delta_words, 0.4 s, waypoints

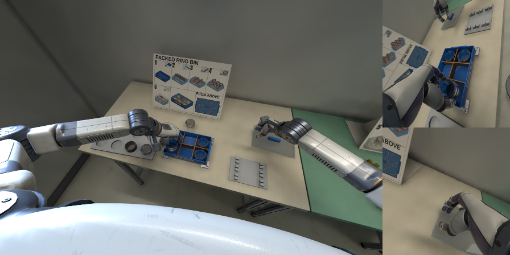R 334 602 403, -24 97 8, 33 0 94, 29, tips 15 25 125, 23 69 126, 6 69 125, -10 40 66, -21 39 59. L -89 591 332, -6 100 -3, -86 -7 -50, 32, tips 15 -14 124, 15 -79 125, 6 -44 63, -10 -42 56, -22 -41 51. Base. Head 9 54. Camera 671, 0 81 58, 100 0 0

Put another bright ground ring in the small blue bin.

R right 0 open 1t500500500i500500500m500500500r500500500l500500499 L down 5 tipaway 0 close 15t501487498i501514498m500500500r500501500l500500500 B500500500 E500500
